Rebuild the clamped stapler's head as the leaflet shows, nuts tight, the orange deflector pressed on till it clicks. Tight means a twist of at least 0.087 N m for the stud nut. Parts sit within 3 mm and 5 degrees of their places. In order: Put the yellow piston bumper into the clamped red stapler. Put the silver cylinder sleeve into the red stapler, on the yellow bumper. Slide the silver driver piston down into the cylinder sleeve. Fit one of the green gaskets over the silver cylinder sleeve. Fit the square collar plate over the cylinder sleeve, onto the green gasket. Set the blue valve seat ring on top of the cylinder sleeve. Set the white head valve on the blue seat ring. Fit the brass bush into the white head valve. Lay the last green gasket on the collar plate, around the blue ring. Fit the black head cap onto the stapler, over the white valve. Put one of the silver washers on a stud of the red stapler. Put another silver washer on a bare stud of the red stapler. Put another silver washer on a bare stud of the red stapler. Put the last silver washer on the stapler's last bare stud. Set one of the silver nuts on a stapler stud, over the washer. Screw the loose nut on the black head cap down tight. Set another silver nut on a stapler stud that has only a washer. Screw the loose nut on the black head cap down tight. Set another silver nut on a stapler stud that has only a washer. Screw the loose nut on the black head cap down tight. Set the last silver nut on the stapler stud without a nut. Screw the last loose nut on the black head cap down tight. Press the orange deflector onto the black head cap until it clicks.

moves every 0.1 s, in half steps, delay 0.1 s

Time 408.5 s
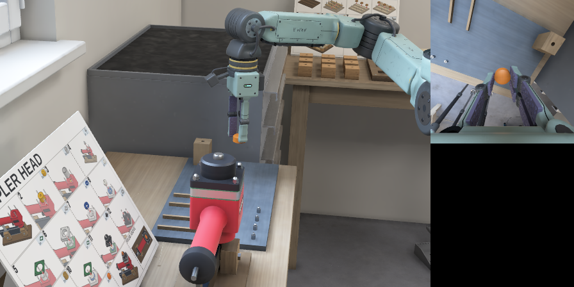C520 R519624617500600500471500596030e600576657

R491460428500436500500e458470480
R490462429500432500500e463456476
R490464429500430500500e460466477
R491466432498430499500
R490468434498432499500
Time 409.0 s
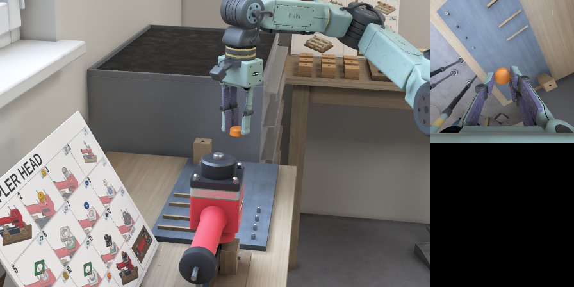C520 R516614599500600501422500562030e589569651

R491468432498430499500
R492470433500430500500
R491472432500428500500e461472468
R491472432500428500500e463466465
R491472432500430500500
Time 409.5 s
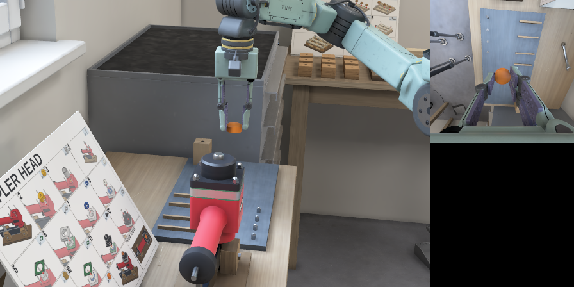C520 R514606581501600501400501504030e576567644

R491472428497428501500
R490474429497430501500
R491474428500432500500
R490472425500432500500
R490474422500432500500
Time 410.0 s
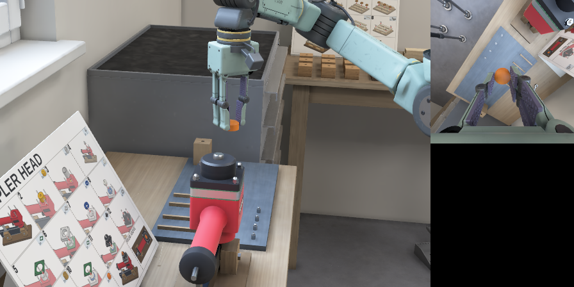C520 R511599563500600500418500443030e563565634

R488476421499434502500
R489476415499436502500e451488433
R489476411500440500500e465464429
R489478403500446500500e466464423
R486480400499454502500
